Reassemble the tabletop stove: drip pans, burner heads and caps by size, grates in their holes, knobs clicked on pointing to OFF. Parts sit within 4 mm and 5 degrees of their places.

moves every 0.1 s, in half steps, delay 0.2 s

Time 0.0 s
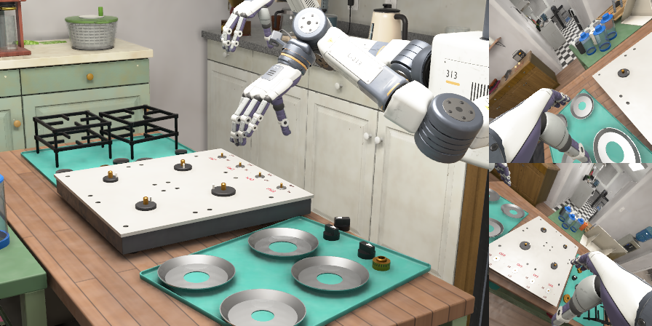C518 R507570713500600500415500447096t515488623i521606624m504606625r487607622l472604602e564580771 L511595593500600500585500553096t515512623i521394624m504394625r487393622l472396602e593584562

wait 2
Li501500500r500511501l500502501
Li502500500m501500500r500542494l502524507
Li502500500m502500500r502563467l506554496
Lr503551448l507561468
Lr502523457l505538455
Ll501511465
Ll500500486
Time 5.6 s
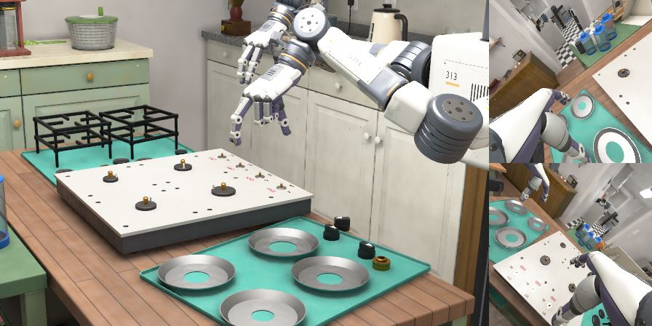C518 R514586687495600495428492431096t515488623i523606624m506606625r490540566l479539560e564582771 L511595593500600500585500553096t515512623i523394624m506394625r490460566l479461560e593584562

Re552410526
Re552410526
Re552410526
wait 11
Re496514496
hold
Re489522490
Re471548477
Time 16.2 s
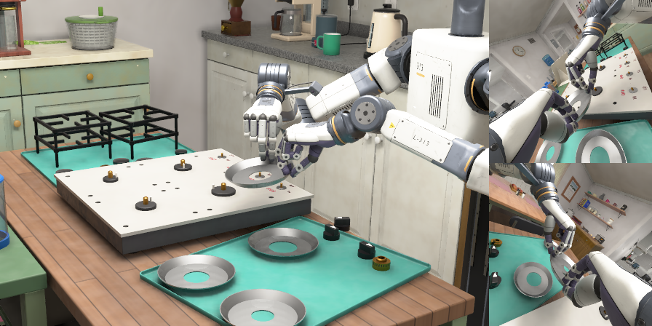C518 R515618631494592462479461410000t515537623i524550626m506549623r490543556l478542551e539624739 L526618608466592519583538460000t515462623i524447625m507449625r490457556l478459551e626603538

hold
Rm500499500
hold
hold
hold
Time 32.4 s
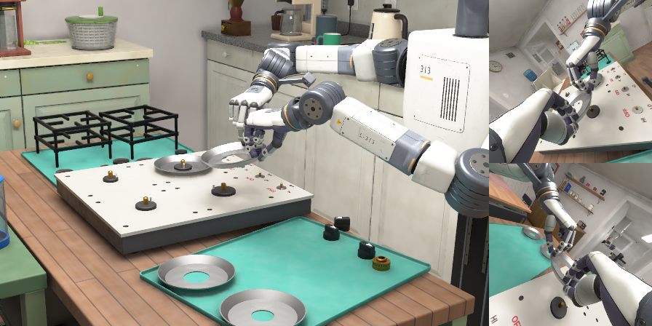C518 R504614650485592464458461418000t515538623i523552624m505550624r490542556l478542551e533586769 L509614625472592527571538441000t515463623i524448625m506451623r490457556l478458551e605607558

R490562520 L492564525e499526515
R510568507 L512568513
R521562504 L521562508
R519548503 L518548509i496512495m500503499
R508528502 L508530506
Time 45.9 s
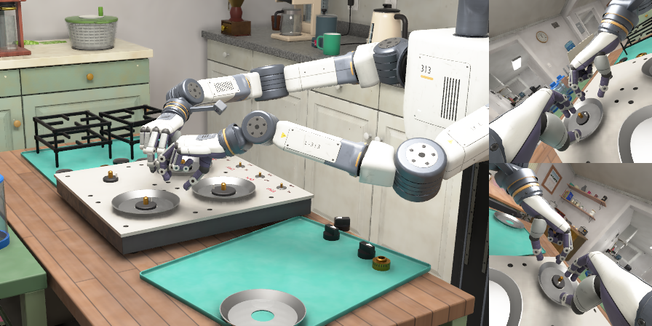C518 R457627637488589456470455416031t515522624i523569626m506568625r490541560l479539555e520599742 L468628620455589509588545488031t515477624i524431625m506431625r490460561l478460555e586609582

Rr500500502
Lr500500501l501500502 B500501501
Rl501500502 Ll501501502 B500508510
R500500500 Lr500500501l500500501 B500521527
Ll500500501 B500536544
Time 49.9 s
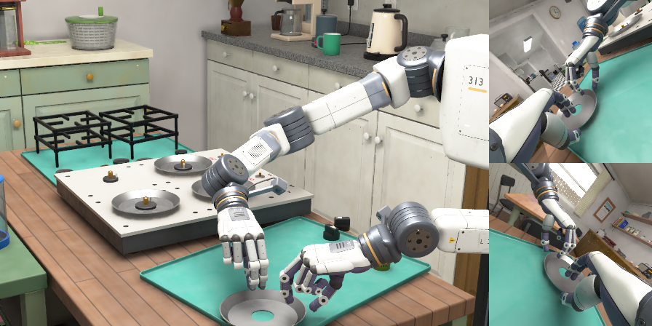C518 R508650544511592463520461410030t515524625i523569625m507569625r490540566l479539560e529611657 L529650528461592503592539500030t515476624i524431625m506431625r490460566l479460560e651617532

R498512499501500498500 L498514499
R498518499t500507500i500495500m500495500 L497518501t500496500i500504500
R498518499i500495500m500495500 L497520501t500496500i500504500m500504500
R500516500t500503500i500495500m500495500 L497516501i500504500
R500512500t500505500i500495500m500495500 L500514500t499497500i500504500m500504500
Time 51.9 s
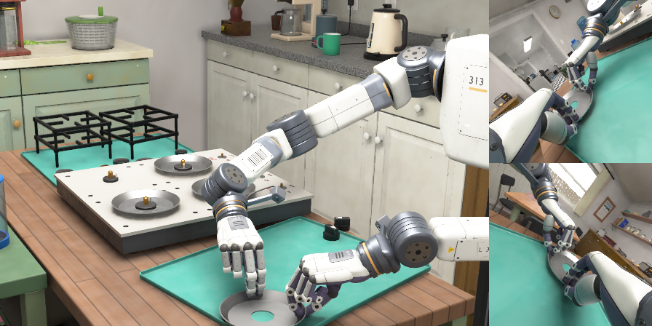C518 R508655544511592463520461410000t515538623i523552625m505552624r491540560l479539555e530613656 L528655528461592503592539500000t516464623i524449625m506449624r490460563l479460557e650619534

R499458497e487474504 L497460501
R501434498t502519492r499501499l500501499e483462507 L497436501t502481493r500500497l500499498
R503410499m501494496e480454508 L498410504
R505398498e481450506 L498396504
R504390497m500494497r500501499l500501499 L499390502m499504498r499499499l500499498
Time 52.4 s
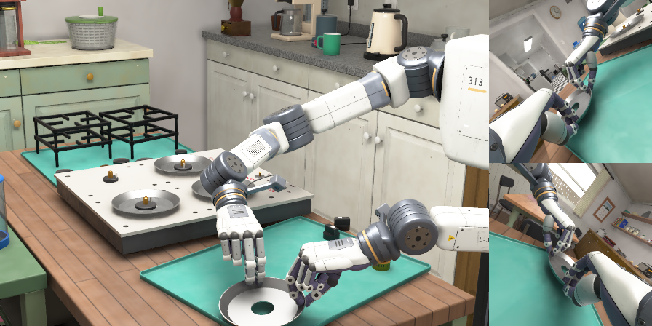C518 R508647544511592463520461410000t515538623i523552625m505551623r491540558l479540553e528608657 L528647528461592503592539500000t515464623i522449625m507451623r491460559l479460554e650616532

R504392497 L499392502
R503408499 L498406504
R503424499r500502499l500501499 L498422504i499509496r500499499
R501448498 L498448504e492468494
R501468498 L498468504
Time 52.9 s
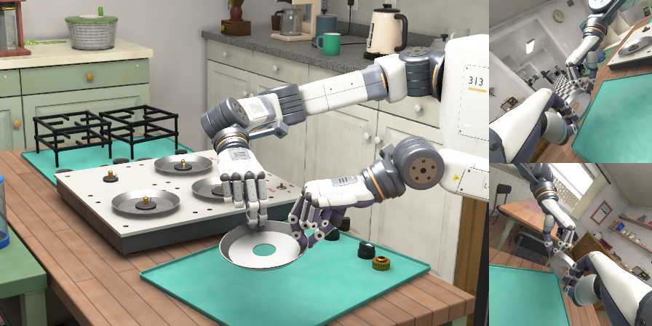C518 R508620544511592463520462410000t515538623i523552625m506551623r490541557l478541551e524596658 L528620527461592503592539500000t514465623i522450625m506452623r490459557l478458551e649604528

R501486498 L498486504t503480492r500498499
hold
R503500499
hold
R502500496 L496500503
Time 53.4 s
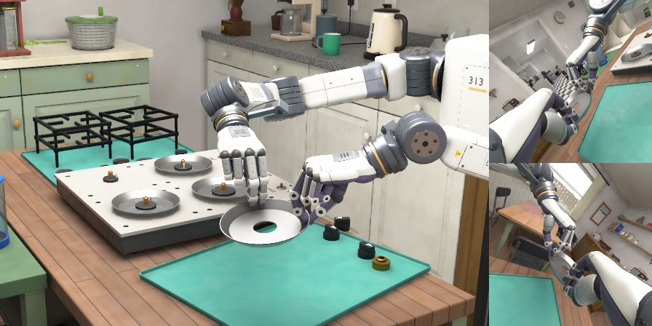C518 R508612544511592463520462410000t515538623i523552625m506551623r490543556l478542551e524592657 L528612528461592503592539500000t515465623i523450625m506452623r490457556l478458551e648599527

B499495498
B497487495
L496502507 B494478492
B492469489
B491461486
B489454484
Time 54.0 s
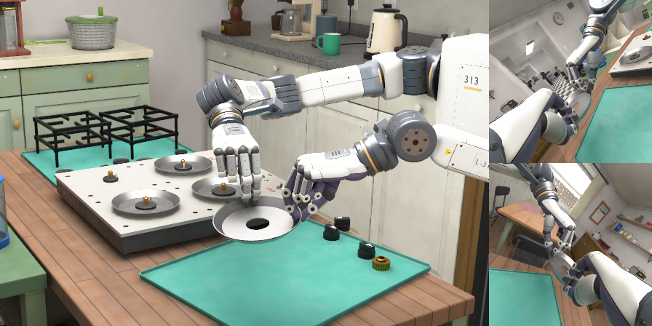C518 R504612550511592463518462409000t515538623i523552625m506551623r490543556l478542551e521592663 L524612533461592504592539499000t515465623i523450625m506452623r490457556l478458551e643599531

B488447481
B488442479
L495500509 B488438478
B489435477
B489434476
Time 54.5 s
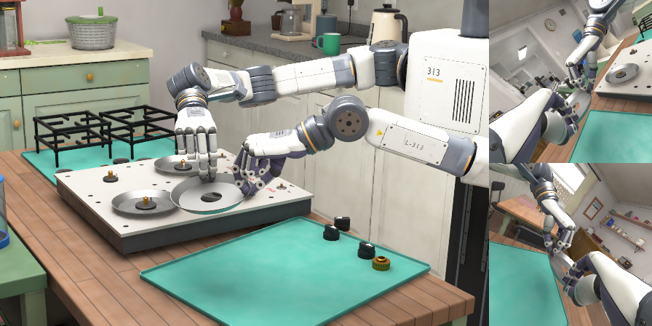C518 R483612583508592462512462408000t515538623i523552625m506551623r490543556l478542551e508592695 L502612565462592506592539493000t515465623i523450625m506452623r490457556l478458551e621599555

B490433476
B492434477
B494436477
B495440478
B496445480
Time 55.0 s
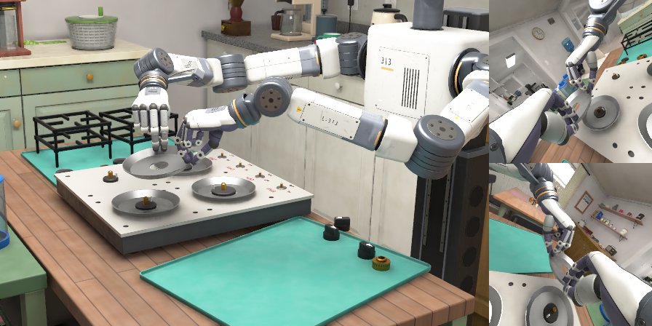C518 R455611630505592462504461408000t515538623i523552625m506551623r490543556l478542551e490592739 L472612610462592509591539484000t515465623i523450625m506452623r490457556l478458551e590599589

B498451482
R504500496 B498458485
B499465487
B500473490
B500482493
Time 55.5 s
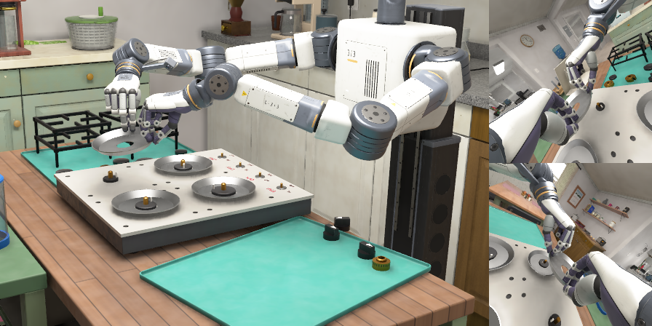C518 R434612668502592461497461408000t515538623i523552625m506551623r490543556l478542551e477592773 L450612647463592512590539478000t515465623i523450625m506452623r490457556l478458551e566599617

Li498508496m499502498 B500491497
hold
hold
Rt502520491m500495497
hold
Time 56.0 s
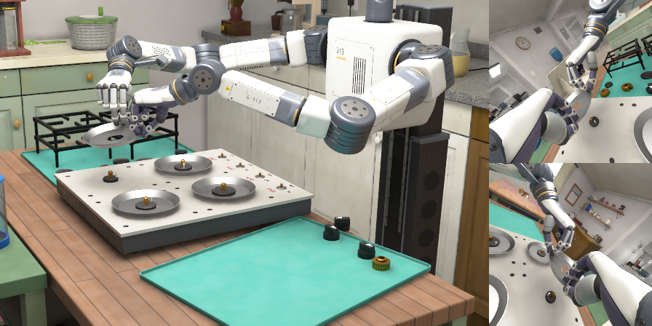C518 R428612679501592461495461408000t515538623i523552625m506551623r490543556l478542551e474592784 L443612658463592513589539476000t515464623i523449625m506452623r490457556l478458551e559599625

Lm500502499
hold
hold
L498500504
R498496499500500500500 L493496505500502500500
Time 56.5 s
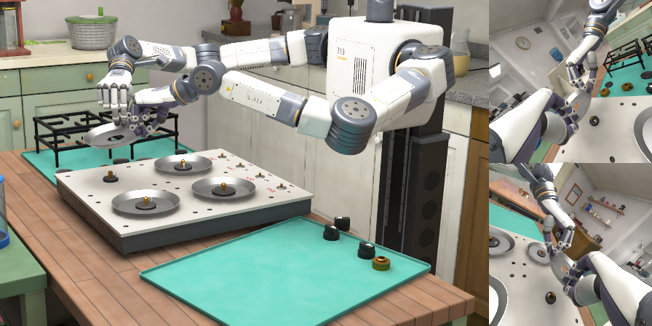C518 R428612678501592461495461408000t515538623i523552625m506551623r490543556l478542551e474592783 L444612657463592513589539476000t515464623i523449625m505451623r490457556l478458551e559599625

R490496502500504500500 L484494510500506500500
R479512505500508500500 L468512511500510500500
R473536509500510500500 L458536512500512500500
R480564508500508500500 L467564512500510500500
R494582504500506500500 L485580512
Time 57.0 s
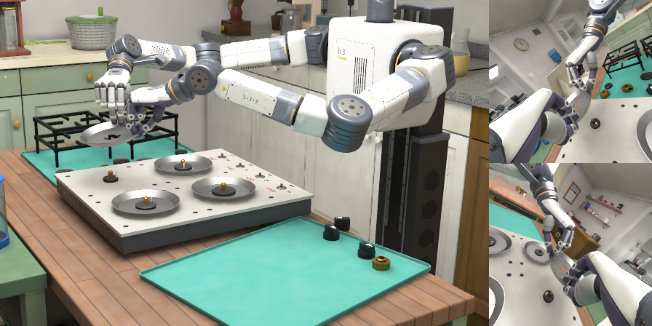C518 R426612679500592461492462408000t514538623i523552625m506551623r490543556l478542551e474592783 L440612658464592514588539473000t515464623i523449625m505451623r490457556l478458551e556598628

R512580504499502502500 L505580516
R523568507e509532522 L516568517499502502500
R521550506 L514548516t502480492m500501500
R513532502 L507532513
R506516496i498492497m499496498
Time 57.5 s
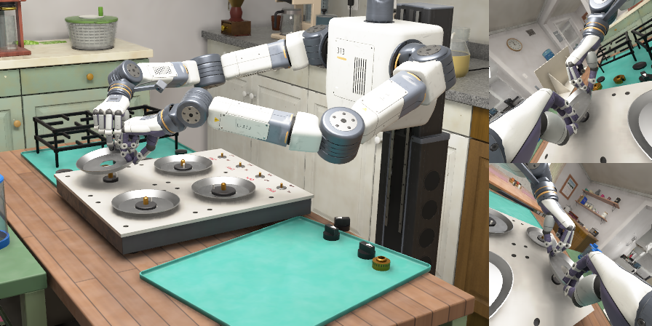C518 R425630682498592461488461409000t514538623i523552625m506551623r490543556l478542551e476601787 L438630660464592516587539469000t515464623i523449625m505452623r490457556l478458551e555607632

hold
hold
R504502496 L501500507
hold
R503502495 L499502506
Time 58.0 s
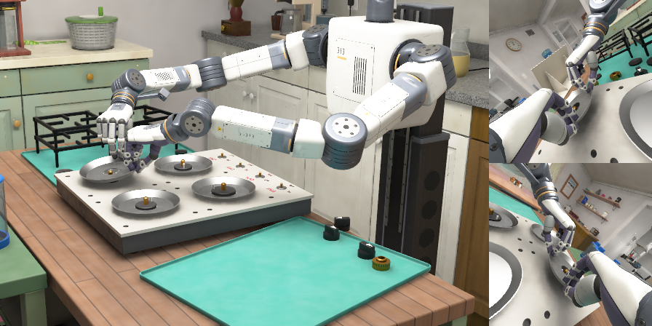C518 R426634683498592461488461409000t514538623i523552625m505551623r490543556l478542551e476603789 L439634661464592515587539469000t515464623i523449625m506451623r490457556l478458551e557610632

R501502494 L496504503
R502504492 L496506503
R502508492 L496508504
R501512494 L497510505
R503514495 L497512505
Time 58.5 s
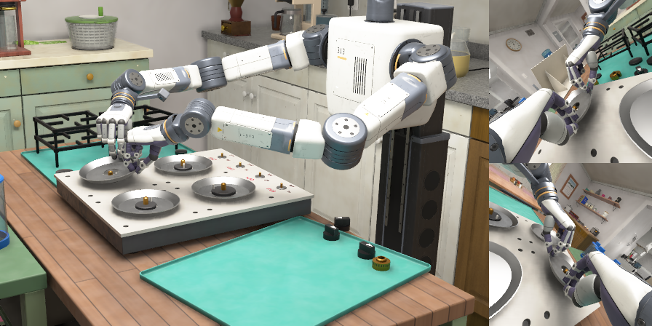C518 R425634682498592461488461409000t514538623i523552625m505551623r490543556l478542551e476603788 L439635660464592515587539469000t515464623i523449625m506451623r490457556l478458551e557610632

R504514496 L499512506
R504512497 L500512509
R504512497 L500512509
R504514496 L501512507
R504516496 L499512506
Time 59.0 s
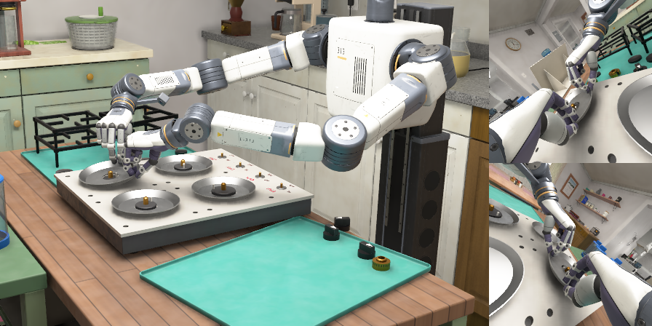C518 R425637682498592461488461409000t514538623i523552625m505551623r490543556l478542551e477605787 L439638660464592515587539469000t515464623i523449625m506451623r490457556l478458551e557611633

R504514496 L499512506
R504514496 L501512507
R504512496 L501510507
L499508506
hold
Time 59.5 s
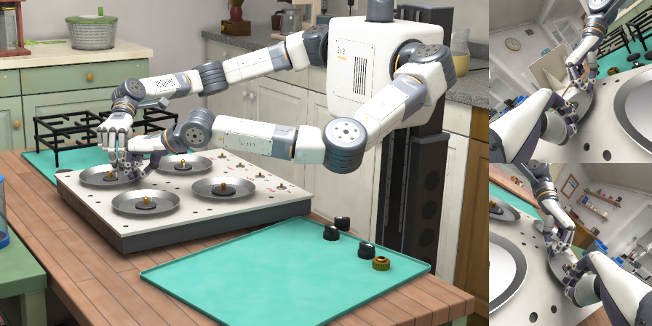C518 R426640682497592461488461409000t514537623i523552625m505551623r490543556l478542551e477606787 L439640660464592515586539469000t514464623i523449625m506450623r490457556l478458551e557613633

hold
R504502497t501512496i499496498m500497499 L497502505t502488496i499504498m500502499
R504500497t500501500i500499500m500499500 L497500505t500499500i500501500m500501500
R504494496t500498500i500502500m500502500 L500492504t500502500i500498500m500498500
R504484497t500497499i500504500m500505500 L501482503t500504500i500496500m500495500
R503464499t501492500i501513500m500512501r500499502l500499501 L505468498501498498500t501508500i501485501m500487501r500501502l500501501e501480485
R501442503t502486500i501516500m500515501r500499504l500498504 L518456491499496497500t501521500i501475500m500477501r500502504l500501504
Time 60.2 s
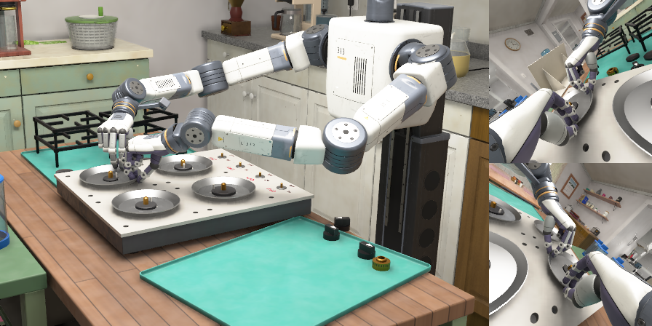C518 R426640682498592461488461409003t513534624i523552625m505552623r490543556l478542551e477606788 L439640661464592516586539468003t514467624i523448625m506449623r490457556l478458551e557613633

R502420510503504499500t501489501i501513501m501513502l501497504e489454517 L542458474497490496500t501522501i500479501m500474502r500503505l500501503
R502406519504508500500t501496501r500499506l501498505e487440525 L566468459498486495500t500513501i499483500r500501506l501501505
R505404530504510500500l500500503 L584480449499482493500t500504500l500500503
R508408542505514498500m500501500r499500503l500500503 L591490445497480492500m500497500r500499503l500500503
R509414558510520498500t500501500r500500502 L592496443497478492500r500500502
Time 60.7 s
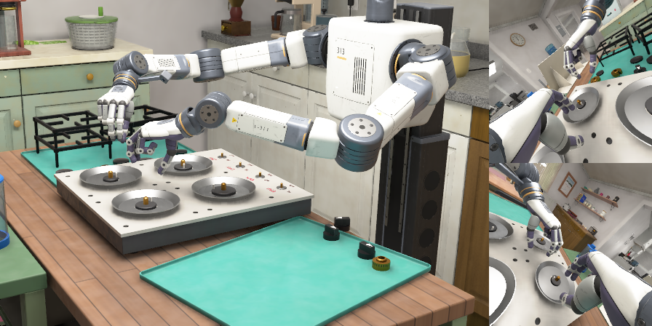C518 R426620685496593463485463408031t515522624i524569626m506569625r490541562l479539556e475597791 L450630654466593511590536475054t515489625i524420626m506420626r490459562l478460556e564608624

R509422570510524498500r500500502l500500502 L592498443498478490500r500500502l500500501
R511434580511526496500l501500502 L593502444498478490500l501500501
R514444588513528496500r500499501 L594500442500478491500r500501501
R514454592514532494500r500499501e522460567 L592500443500478491500
R513462594514534494500e527464565 L592500443500478491500l500501501
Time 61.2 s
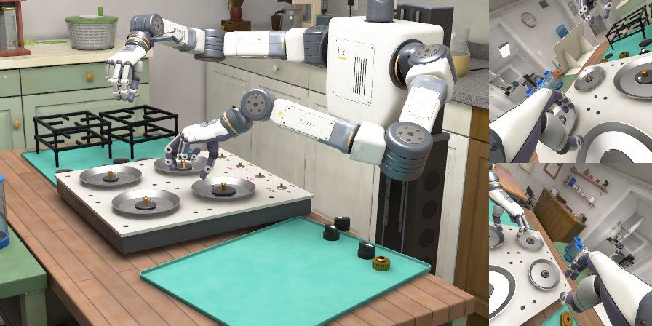C518 R429600703491596472465471411031t515524624i524569626m506569625r490541565l479539559e477584806 L475629639471596503596529494055t515488624i523418626m506418626r490459565l478460558e586609611

R513470598515534492500e529474562 L592500441500478491500
R514476601513534491500e530480556 L592500443501480489500
R514480601513534491500 L592500443501480489500
R512488600514534489500 L592500443500478491500e586464490
R512492600513534488500 L590498442500478491500
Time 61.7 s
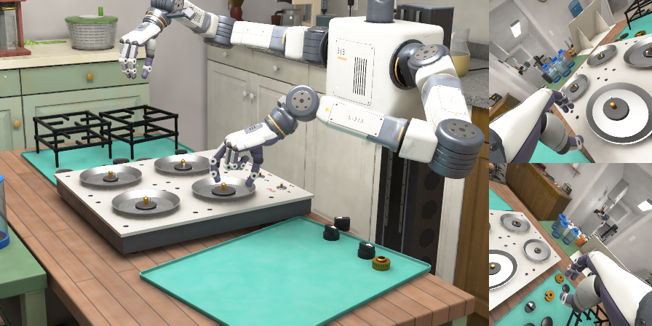C518 R433591730491599488437485424031t515524624i524569626m506569625r490540566l479539560e484576824 L500629623479598498597521514055t515488624i523418626m506418625r490460566l479461559e610605604

R511496598512534490500 L590500442502478492500
R509504583510528489500 L592502443503478490500
R507510562506520492500 L592500441503478490500
R504516536504512496500 L591502441502478492500
R502518514504506497500 L591506441502478492500
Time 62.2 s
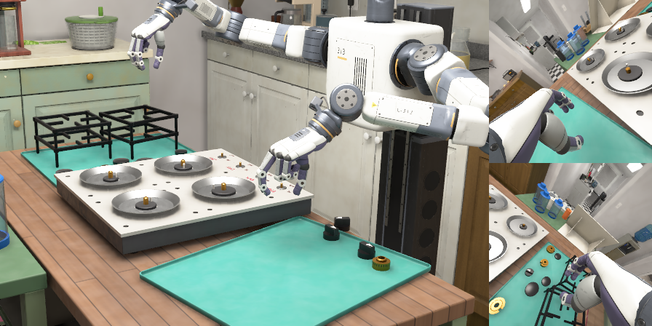C518 R436590755498600499417498444031t515524624i524569626m506569625r490540566l479539560e493574836 L525629607487599496593514534055t515488624i523418626m506418626r490460566l479461559e634595603

R500512504 L592510441505478491500
L592512443505478491500
L590516442504480493500
L587524443504480493500
L583536448504480493500
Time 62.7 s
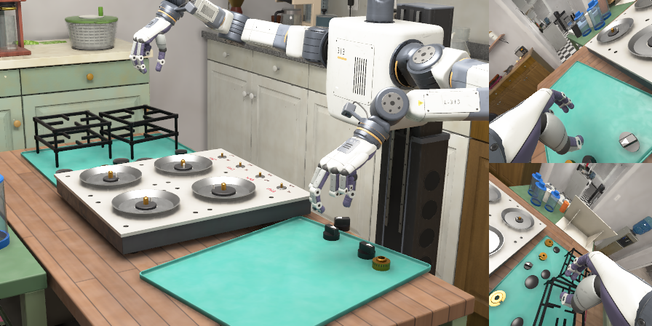C518 R437593759500600501415500448031t515524624i524569626m506569625r490540566l479539560e495575839 L550631591495600497585506553055t515488624i523418626m506418625r490460566l479461559e655580609

L575546453503482495500
L557552464502486496500
L535552475502492496500
L517542488501496498500
L506530496
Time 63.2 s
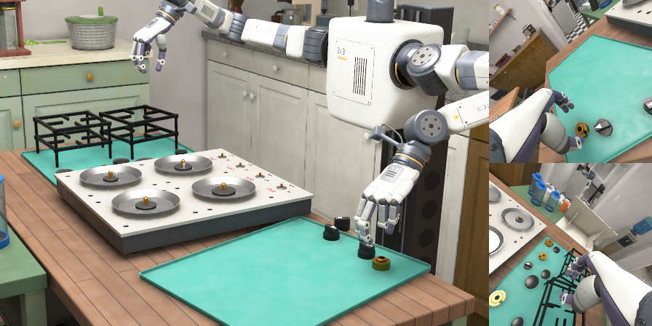C518 R437593759500600501415500448031t515524624i524569626m506569625r490540566l479539560e495575839 L569642579500600500576501566055t515488624i523418626m506418626r490460566l478461559e665569616

L502514501
hold
hold
hold
L497508496t500495500i500505500m501505500
L497518496500502500500
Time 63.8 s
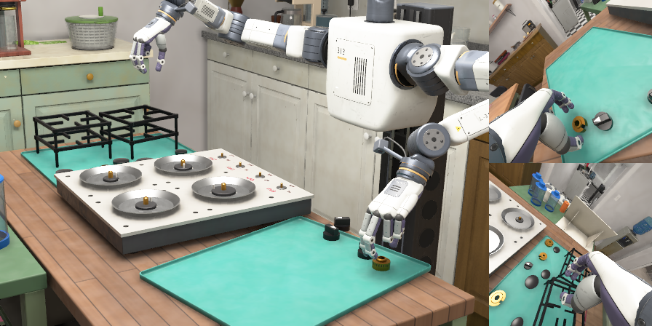C518 R437593759500600501415500448031t515524624i524569626m506569625r490540566l479539560e495575839 L571648579500600500575500566055t515488624i523418626m506418625r490460566l479461559e664569615

L497526496t500495500i500505500m500505500
L499528497t500496500i500505500m500505500
L500526500t500496500i500505500m500505500
L500520500i500505500m500505500
L500510500t500496500i500505500m500505500
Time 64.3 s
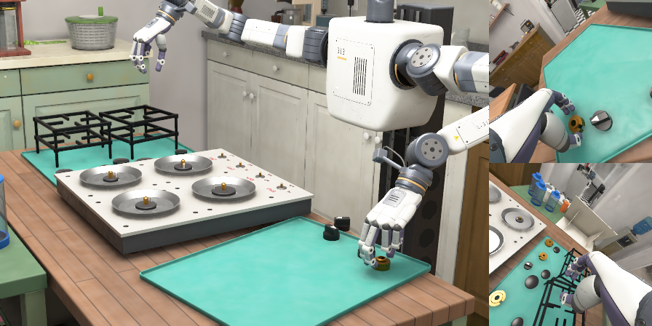C518 R437593759500600501415500448031t515524624i524569626m506569625r490540566l479539560e495575839 L571653578500600500575500566042t515482624i523425626m506425626r490460566l479461559e663572614

Li500505500m500505500
L500500500t500496500i500505500m500505500
Lt500496500i500506500m500506500
Lt500501500i500506500m500501500
Lt500498500i500501500m500502499
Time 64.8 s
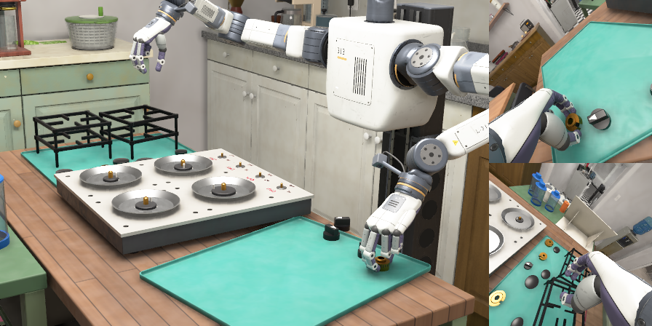C518 R437593759500600501415500448031t515524624i524569626m506569625r490540566l479539560e495575839 L571655578500600500575500566031t515478624i523432626m506432626r490460566l479461559e662572614

Lt500491498i500502499m500503498r500499499l500500499
Lt501485497i500503498m500506498r500500497l501500497
Li499505498
Lt501486497i499507498m499508497r500500497l501499497
L500498500r500500497l501500498
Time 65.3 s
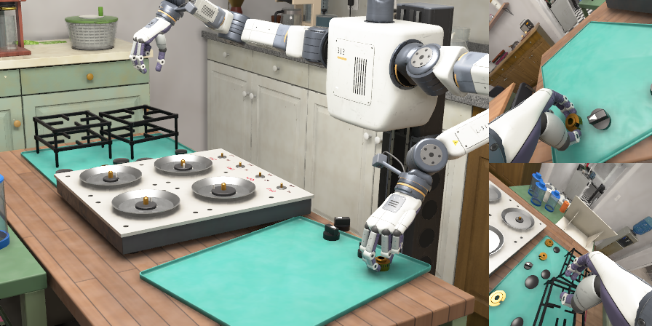C518 R437593759500600501415500448031t515524624i524569626m506569625r490540566l479539560e495575839 L571655578500600500575500566028t515477624i524434625m507433625r490460564l479461557e662572614

L500492500r500500497l500500498
L500480500i499506499m500507498r500500497l500500498
L500462500
L500444500r500499497l500499498
L500426500e520488514
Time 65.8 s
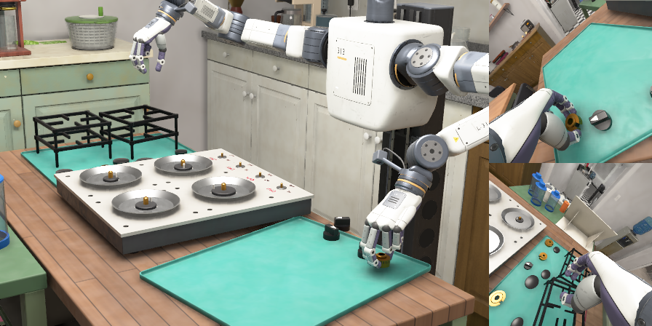C518 R437593759500600501415500448031t515524624i524569626m506569625r490540566l479539560e495575839 L571652578500600500575500566028t515477624i523434625m506434625r491460560l479460554e662572614

L500416500e515488514
L498422499r499499499l500499499
L499438502503502499500
L500454500
L500474500r500499499l500499499
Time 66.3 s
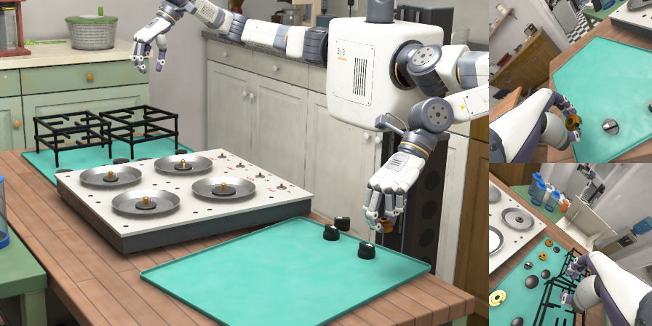C518 R437593759500600501415500448031t515524624i524569626m506569625r490540566l479539560e495575839 L570633578500600500575500566028t515477624i523434626m506434625r490459557l478459552e666568617

L500488500
hold
hold
hold
B500498499
B500491496
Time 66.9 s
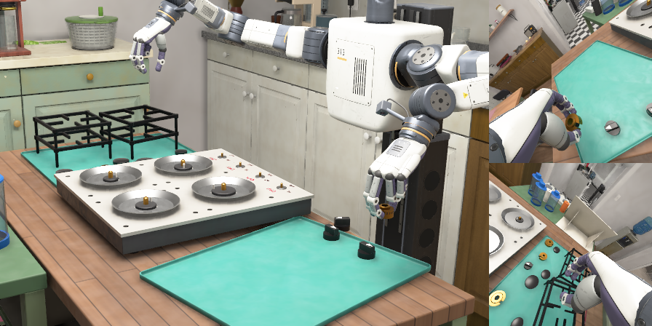C518 R437593759500600501415500448031t515524624i524569626m506569625r490540566l479539560e495575839 L570628578500600501576499565028t515477624i523434626m506434625r490458556l478458551e667567618

B500480492
B501470488
B501461485
B501452481
B503445478
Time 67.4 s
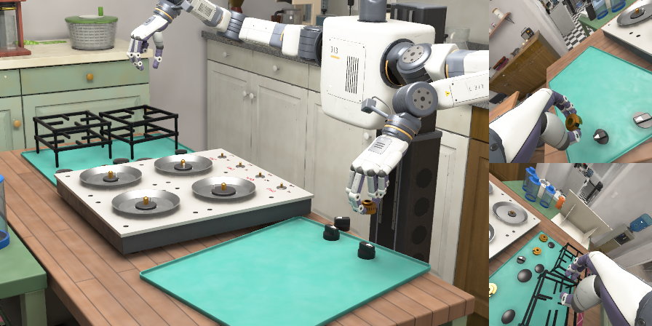C518 R432593771500600501413500450031t515524624i524569626m506569625r490540566l479539560e493575848 L561628587500600501578499563028t515477624i523434626m506434625r490458556l478458551e660567623

B504441476
B504437475
B506434474
B508434473
B509435473
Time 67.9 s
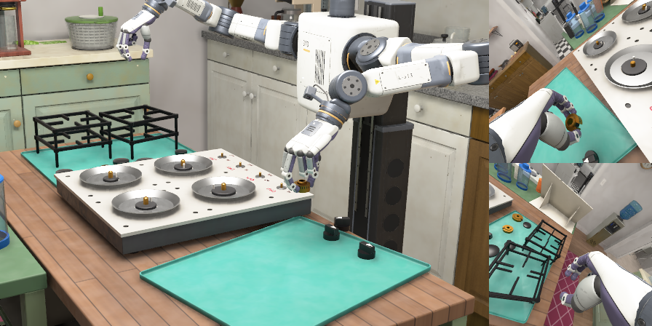C518 R418593813500600501409500458031t515524624i524569626m506569625r490540566l479539560e486575882 L530628618500600501583499556028t515477624i523434626m506434625r490458556l478458551e634567644

B510438475
B510443476
R501500498 B510449478
B510456481
B509463485
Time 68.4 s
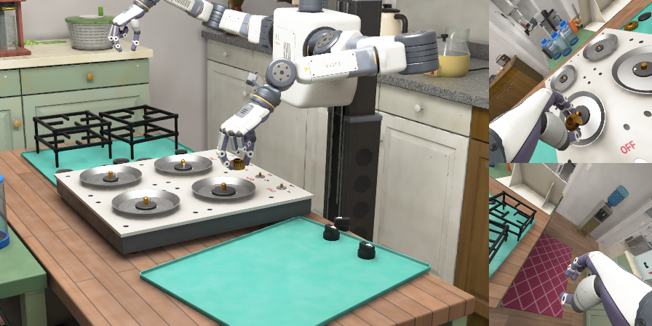C518 R404593859500600500406500467031t515524624i524569626m506569625r490540566l479539560e479575921 L496627653501600500588499548028t515477624i523434626m506434625r490458556l478458551e602567670

B507473489
B505482492
B502492496
hold
hold
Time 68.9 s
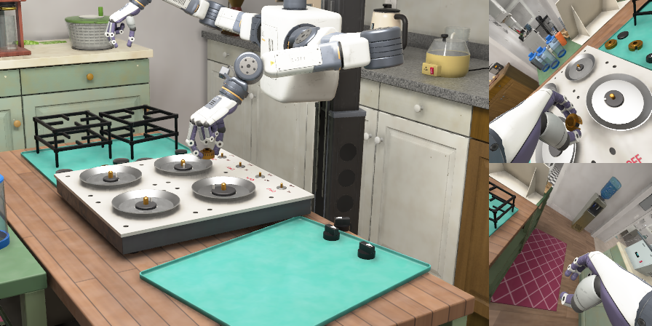C518 R398593880500600500404500472031t515524624i524569626m506569625r490540566l479539560e475575941 L480627671501600500590499543028t515477624i523434626m506434625r490458556l478458551e585567684

hold
hold
hold
hold
hold
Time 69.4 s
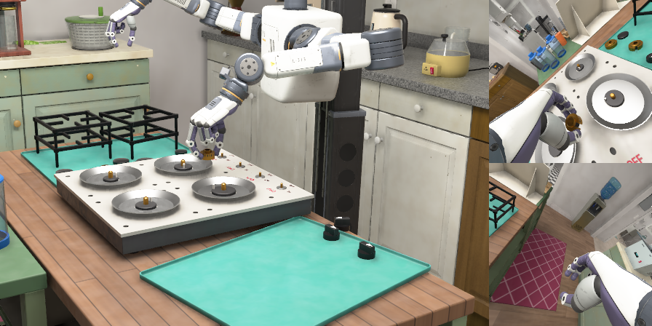C518 R398593879500600501404500472031t515524624i524569626m506569625r490540566l479539560e475575941 L481628670500600500590499543028t515477624i523434626m506434625r490458556l478458551e585567684

L496492498500502500500
L489484499500506500500
L469482500500514500500
L445484497500524500500
L420492493500536500500
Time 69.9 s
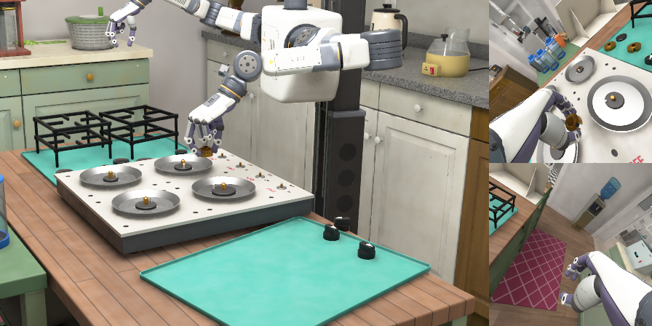C518 R398593879500600501404500472031t515524624i524569626m506569625r490540566l479539560e475575942 L479625670500600500591500540028t515477624i523434626m506434625r490458556l478458551e584567684

L404498490500544500500
L395500490500548500500
L395500491499550502500
L394500493497552501500
L394502493497550501500
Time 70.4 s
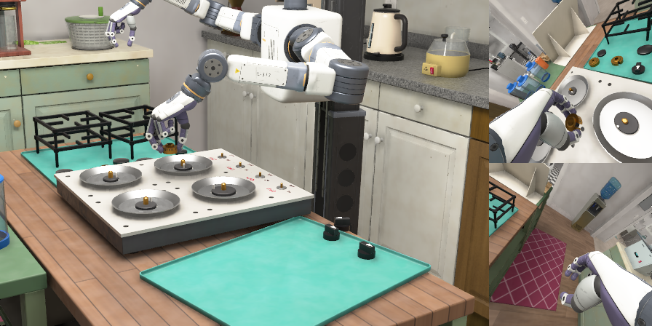C518 R398593879500600501404500472031t515524624i524569626m506569625r490540566l479539560e475575942 L455624668501600501600499504028t515477624i523434626m506434625r490458556l478458551e563585678

L394510493499550502500e357524526
L403520493499546502500
L424530495497536501500
L450538497497524501500
L475534496497512501500
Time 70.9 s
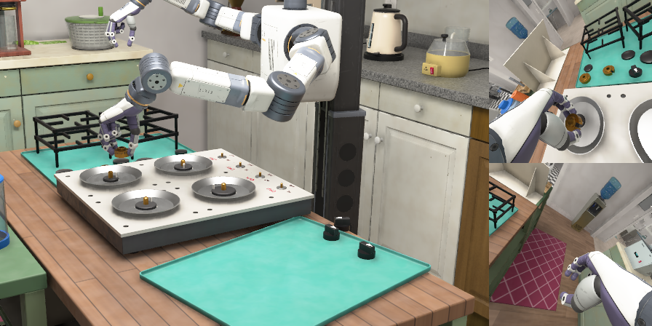C518 R398593879500600501404500472031t515524624i524569626m506569625r490540566l479539560e475575942 L428627667500600501592500460028t515477624i523434626m506434625r490458556l478458551e525596683

L491524495
L499514497500502500500
hold
hold
hold
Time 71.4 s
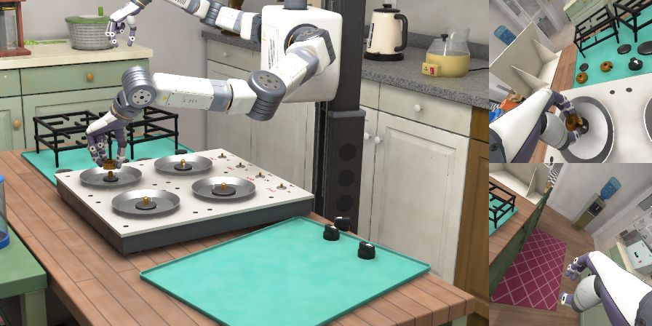C518 R398593879500600501404500472031t515524624i524569626m506569625r490540566l479539560e475575942 L423634666500600500588500452028t515477624i523434626m506434625r490458556l478458551e514597688

hold
L500502500499498502500
L500504500
L500506500499500502500
L500510500
L500510500
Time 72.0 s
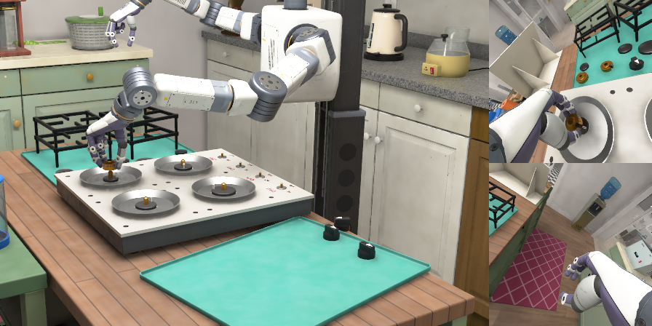C518 R398593879500600501404500472031t515524624i524569626m506569625r490540566l479539560e475575942 L423634666499600500588501453028t515477624i523434626m506434625r490458556l478458551e514597688

L500510500
L500510500
L502510501
L502510501
L500510500
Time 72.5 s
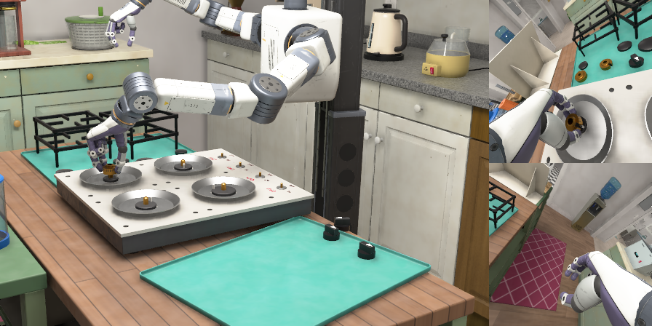C518 R398593880500600501404500472031t515524624i524569626m506569625r490540566l479539560e475575942 L423637666499600499588501452028t515477624i523434626m506434625r490458556l478458551e515599688

L500510500
L500510500
L500506500
hold
L500500500
